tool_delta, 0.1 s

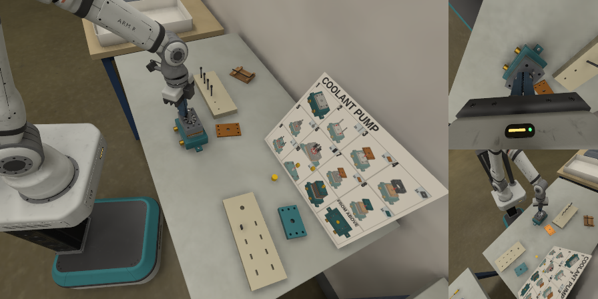R -105 579 543, 6 100 -3, 39 0 92, 3. Base. Camera 693, 5 83 56, 100 -5 0

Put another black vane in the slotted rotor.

R498499501499504500497 B500500500
